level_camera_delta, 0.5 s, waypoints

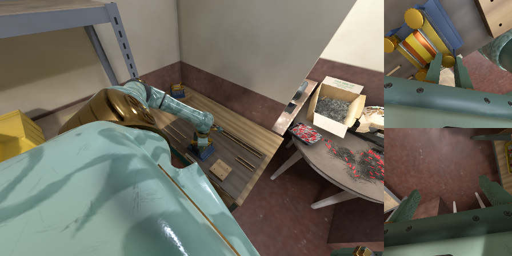R 395 460 -64, 1 100 0, -51 1 86, 110. L 52 621 417, 0 100 0, -5 0 -100, 23. Base. Head 60 48. Camera 1547, 0 74 67, 100 0 0

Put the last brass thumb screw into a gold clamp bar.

R500500500 L501499499500452500515 B500500500 E499500
